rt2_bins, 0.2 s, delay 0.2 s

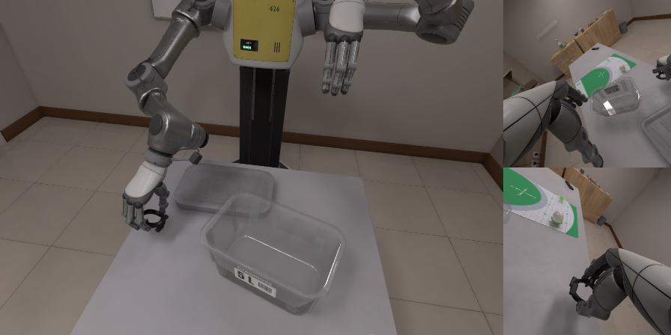R 811 -180 81, 0 0 -100, 89 -45 0, 40, tips 14 20 134, 25 75 135, 7 77 135, -11 73 131. L 627 202 413, 0 0 -100, -100 0 0, 104, tips 9 10 133, 25 -112 135, 6 -113 135, -11 -113 131. Camera 1261 119 652, -77 -9 -63, -15 99 3

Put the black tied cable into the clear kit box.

0 131 151 155 128 126 145 193 128 128 128 128 128 128 128 128 128 128 128 128 128 128 128 128 128 128 0 128 128 128 128 128 128 128 128 128 128 128 128
